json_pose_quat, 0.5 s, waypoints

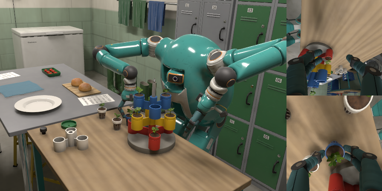R 356 -87 61, 0 0 -100, -89 45 0, 44, tips 0 -30 145, 12 30 146, -12 31 147. L 379 365 201, 18 -40 -90, 91 42 0, 61, tips 0 40 146, 12 -39 147, -12 -39 147. Base. Camera 1118 1011 675, -57 -74 -35, -80 60 3
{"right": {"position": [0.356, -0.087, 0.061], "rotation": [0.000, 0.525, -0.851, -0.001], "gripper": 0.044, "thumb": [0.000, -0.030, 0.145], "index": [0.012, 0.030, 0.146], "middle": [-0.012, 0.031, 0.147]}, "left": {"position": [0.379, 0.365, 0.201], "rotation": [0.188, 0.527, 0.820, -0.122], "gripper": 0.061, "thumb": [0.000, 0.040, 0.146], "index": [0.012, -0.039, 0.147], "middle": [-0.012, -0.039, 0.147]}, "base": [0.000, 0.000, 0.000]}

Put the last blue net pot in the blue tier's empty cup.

{"right": {"position": [0.371, -0.082, 0.150], "rotation": [-0.001, 0.549, -0.836, 0.000], "gripper": 0.029, "thumb": [0.000, -0.022, 0.144], "index": [0.012, 0.023, 0.145], "middle": [-0.012, 0.023, 0.145]}, "left": {"gripper": 0.062, "thumb": [0.000, 0.041, 0.146], "middle": [-0.012, -0.040, 0.147]}}
